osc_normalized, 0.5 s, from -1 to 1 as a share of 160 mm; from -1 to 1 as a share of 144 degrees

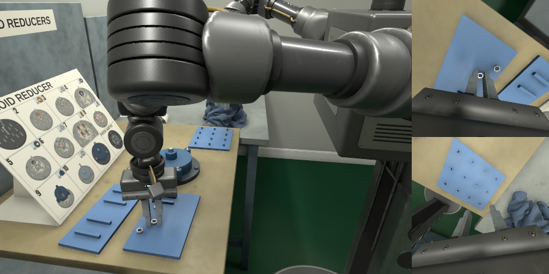R 430 -270 967, 0 0 -100, 73 -68 0, 42. L 508 258 872, 0 0 -100, 95 31 0, 12. Base. Camera 300 713 1306, 17 -89 -43, -98 -19 0

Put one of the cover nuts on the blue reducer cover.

[0.000, 0.000, 0.000, 0.000, 0.000, 0.000, 0.23, -0.010, -0.109, 0.155, 0.000, 0.000, 0.022, 1.00, 0.000, 0.000, 0.000]
